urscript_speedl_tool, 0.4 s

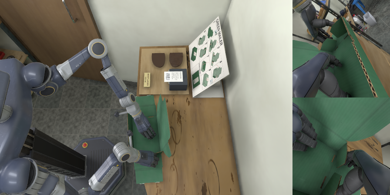R -88 1125 208, -11 99 -1, 99 11 -1, 71, tips 15 4 124, 21 91 125, 4 90 125, -13 90 122, -28 92 108. L -84 1146 375, 35 93 5, -26 5 96, 81, tips 10 6 123, 17 -85 126, 4 -96 125, -12 -97 122, -28 -97 106. Base. Camera 2022, -7 89 46, 100 8 0

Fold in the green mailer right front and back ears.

speedl(in_tool([0.039, 0.004, 0.008, -0.15, 0.00, -0.03]), a=5) # right
rq_move(15) # right
set_thumb([-0.001, -0.017, 0.000]) # right
set_index([-0.001, 0.017, 0.000]) # right
set_middle([0.000, 0.014, 0.000]) # right
set_ring([0.000, 0.014, 0.000]) # right
set_little([0.000, 0.011, -0.005]) # right
speedl(in_tool([0.000, 0.000, 0.000, 0.00, 0.00, 0.00]), a=5) # left
rq_move(34) # left
set_thumb([0.000, 0.000, 0.000]) # left
set_index([0.000, 0.000, 0.000]) # left
set_middle([0.000, 0.000, 0.000]) # left
set_ring([0.000, 0.000, 0.000]) # left
set_little([0.000, 0.000, 0.000]) # left
set_base([0.000, 0.000, 0.000])
